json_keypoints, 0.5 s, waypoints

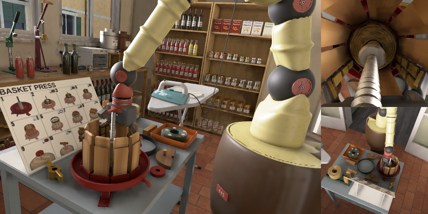R 516 -191 78, 0 0 -100, 63 -78 0, 132. Base. Camera 644 467 460, -36 -89 -29, -93 34 11
{"arm": {"points": [516.5, -190.8, 198.1, 468.5, -131.7, 78.2, 563.7, -250.3, 78.1]}, "base": [0.0, 0.0, 0.000]}

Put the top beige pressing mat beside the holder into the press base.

{"arm": {"points": [512.4, -205.3, 333.1, 461.9, -148.6, 213.1, 563.0, -262.0, 213.2]}, "base": [-0.1, -0.1, 0.000]}
